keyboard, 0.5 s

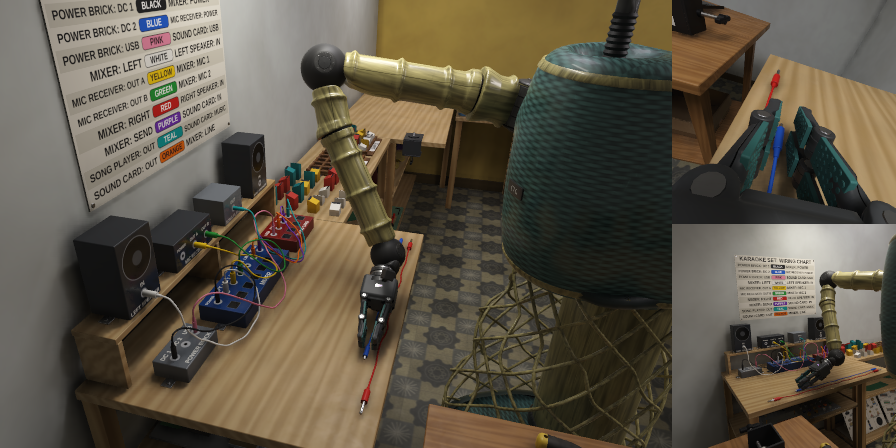R 84 725 853, -24 38 -89, -97 0 26, 17. Base. Camera 762, 1 46 89, 100 -2 0

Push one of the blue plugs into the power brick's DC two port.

> a1 f6
